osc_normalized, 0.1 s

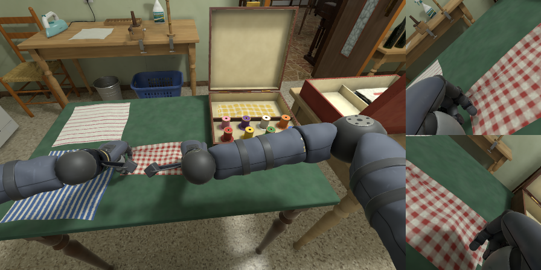R 491 60 825, 17 3 -98, 97 19 17, 19, tips 15 23 125, 15 71 126, 6 43 74, -10 41 66, -22 39 60. L 486 260 824, 17 0 -99, -99 0 -17, 19, tips 15 -23 124, 15 -71 125, 6 -43 74, -10 -40 66, -21 -39 60. Base. Head 2 45. Camera 131 3 1321, 71 2 -71, 3 -100 0

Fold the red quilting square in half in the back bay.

[0.005, -0.004, -0.010, 0.000, 0.000, 0.000, 0.61, 0.000, 0.000, 0.000, 0.000, 0.000, 0.000, 0.000, 0.000, 0.000, 0.000, 0.000, 0.000, 0.000, 0.000, 0.000, -0.001, 0.003, -0.009, 0.000, 0.000, 0.000, 0.60, 0.000, 0.000, 0.000, 0.000, 0.000, 0.000, 0.000, 0.000, 0.000, 0.000, 0.000, 0.000, 0.000, 0.000, 0.000, 0.000, 0.000, 0.000, 0.000, 0.000]
